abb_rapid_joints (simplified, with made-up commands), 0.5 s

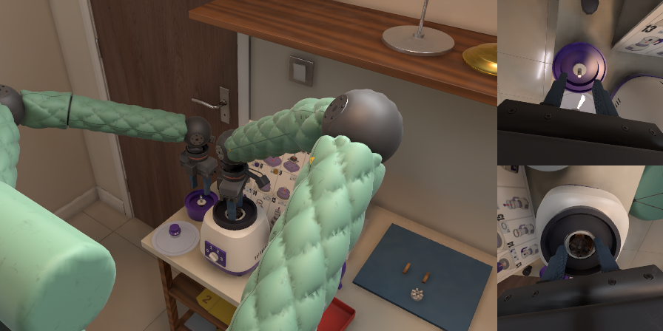R joints 124 -3 -130 96 -51 52 141, 696 201 170, 0 0 -100, -93 -37 0, 46. L joints 108 59 -120 104 95 -73 45, 760 399 100, 0 0 -100, 4 -100 0, 42. Torso joints 693. Base. Camera -12 -413 1039, 62 50 -61, 63 -78 0
T_ROB_R: MoveAbsJ [124.4,-2.8,-129.8,95.7,-51.3,52.5,140.6], v10, fine, tool0;
T_ROB_R: g_MoveTo 45.7;
T_ROB_L: MoveAbsJ [107.5,58.8,-120.1,104.1,94.8,-73.0,44.8], v10, fine, tool0;
T_ROB_L: g_MoveTo 42.4;
Set_torso [693.1];
Set_base [0.0,0.0,0.0];

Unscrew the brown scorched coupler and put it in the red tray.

T_ROB_R: MoveAbsJ [123.5,-1.8,-128.6,95.8,-52.7,53.3,135.0], v10, fine, tool0;
T_ROB_R: g_MoveTo 0.0;
T_ROB_L: MoveAbsJ [107.6,58.9,-120.2,104.2,94.8,-73.1,44.9], v10, fine, tool0;
